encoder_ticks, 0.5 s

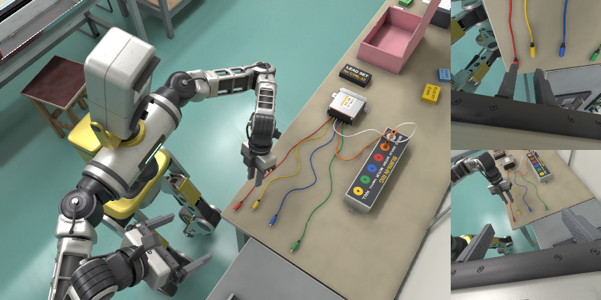R joints 83 60 -28 109 -57 90 -9, 363 -184 413, 25 78 -57, 95 -30 1, 110. L joints 57 55 -51 129 -92 91 133, 348 146 109, 4 -33 -94, 90 -39 18, 27. Torso joints 394. Base. Camera 612 -349 1163, -32 44 -84, 86 50 -7
2997,2732,1732,3288,1400,3067,1946,110,2700,2670,1471,3514,1000,3086,3557,27,394,0,0,2048

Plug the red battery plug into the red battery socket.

2996,2732,1732,3288,1400,3067,1946,110,2598,2646,1459,3506,1007,2975,3691,27,394,0,0,2048
